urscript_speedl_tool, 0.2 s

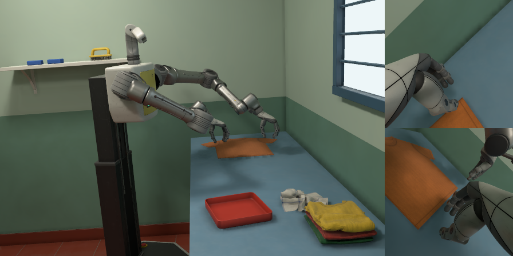R 118 559 2118, 5 100 1, 96 -5 26, 36, tips 14 25 134, 25 77 135, 7 77 135, -12 77 131. L 410 559 2137, -2 100 0, -98 -2 20, 35, tips 14 -25 134, 24 -76 135, 6 -77 135, -11 -77 131. Base. Camera 1482, -2 22 98, 100 7 0

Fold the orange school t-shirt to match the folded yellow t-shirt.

speedl(in_tool([0.115, 0.003, 0.126, -0.02, 0.01, 0.04]), a=5) # right
rq_move(167) # right
set_thumb([0.000, 0.000, 0.000]) # right
set_index([0.000, 0.000, 0.000]) # right
set_middle([0.000, 0.000, 0.000]) # right
set_ring([0.000, 0.000, 0.000]) # right
speedl(in_tool([-0.078, -0.024, 0.124, 0.02, -0.01, -0.07]), a=5) # left
rq_move(168) # left
set_thumb([0.000, 0.000, 0.000]) # left
set_index([0.000, 0.000, 0.000]) # left
set_middle([0.000, 0.000, 0.000]) # left
set_ring([0.000, 0.000, 0.000]) # left
set_base([0.000, 0.000, 0.00])
